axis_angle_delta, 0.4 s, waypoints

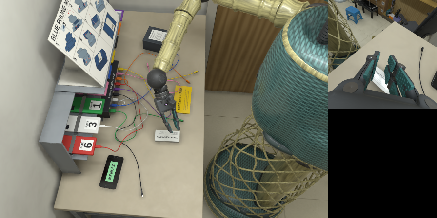R 454 253 137, -55 41 -73, 65 75 -7, 24. Base. Camera 182 882 1396, 24 -47 -85, -89 -45 0

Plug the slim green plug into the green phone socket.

position: 1.0 -5.4 -2.0; rotation: -0.03 -0.63 0.78 37.1
base: 0.0 0.0 0.0
